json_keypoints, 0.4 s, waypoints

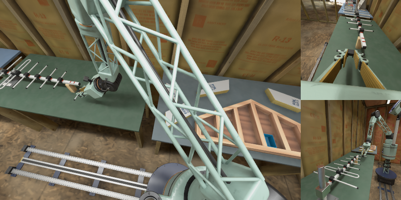R 468 770 114, 7 81 -58, 100 -8 1, 27. Base. Camera 49 223 799, 54 10 -84, 18 -98 0
{"arm": {"points": [459.7, 672.2, 182.8, 445.1, 771.9, 113.5, 491.7, 768.0, 113.9]}, "base": [0.0, 0.0, 0.000]}

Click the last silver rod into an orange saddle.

{"arm": {"points": [488.5, 699.0, 247.9, 481.8, 797.5, 179.1, 501.8, 796.8, 179.1]}, "base": [0.0, -0.1, 0.000]}
